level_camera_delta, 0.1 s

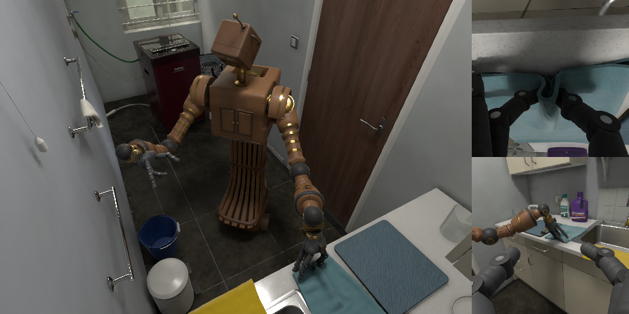R -277 770 793, 92 0 -40, -40 1 -92, 69, tips 0 -45 145, 23 101 131, 0 42 147, -23 101 131. L 314 1059 512, 13 91 -38, 94 0 33, 5, tips 0 11 145, 23 -84 143, 0 -12 146, -23 -85 142. Camera 1998, -1 67 74, 100 1 0

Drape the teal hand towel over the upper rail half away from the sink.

R500500500500500500501t500500500i500502498m500500500r500502498 L502478497500500500495t500477488i500495497m500532482r500505503
